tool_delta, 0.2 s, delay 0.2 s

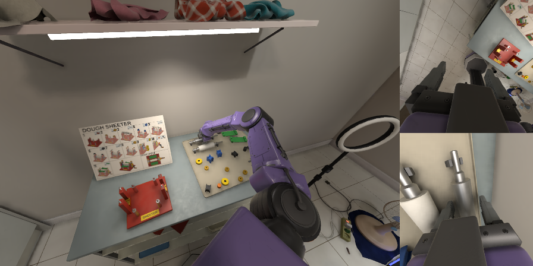R 16 683 699, -18 87 46, -32 -50 81, 62. L -559 243 83, 0 100 0, 74 0 67, 94. Base. Head -42 42. Camera 718, 0 67 75, 100 0 0

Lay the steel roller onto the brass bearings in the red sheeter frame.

R500496506500500500460 L502501500500500500500 B500500500 E500500
